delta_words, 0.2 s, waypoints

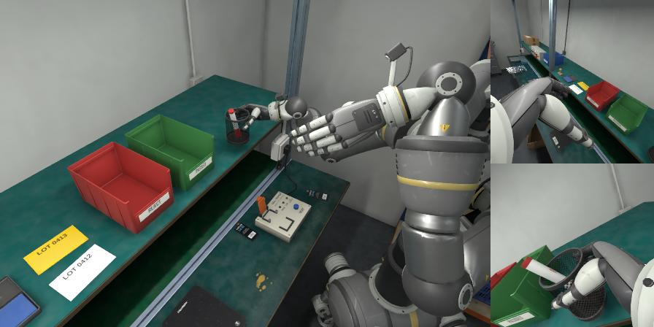R -24 545 883, -79 32 -53, -56 0 83, 80, tips 12 -8 104, 17 86 105, 3 82 105, -10 82 103, -24 80 90. L 128 302 471, -46 65 61, 80 0 60, 81, tips 13 10 103, 18 -89 104, 3 -89 105, -11 -90 102, -24 -88 86. Camera 1006, 0 64 77, 100 -1 0

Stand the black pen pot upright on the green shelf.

R left 7 down 14 away 46 cw 3 close 15t501516503i500494501m500499500l500500500 L right 0
